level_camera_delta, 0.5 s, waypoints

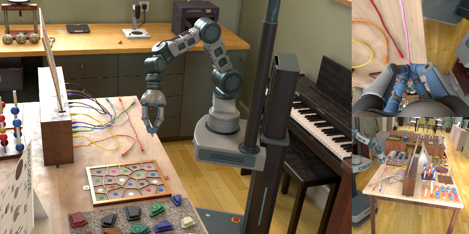R -42 833 1515, 1 88 -48, 72 -34 -60, 0, tips 0 -10 160, 13 0 159, 0 8 158, -10 0 159. Base. Camera 925, 3 45 89, 100 -7 0

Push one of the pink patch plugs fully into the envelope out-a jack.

R455477521499542500500t500517491i479500487m500480487r522500487 B500500500
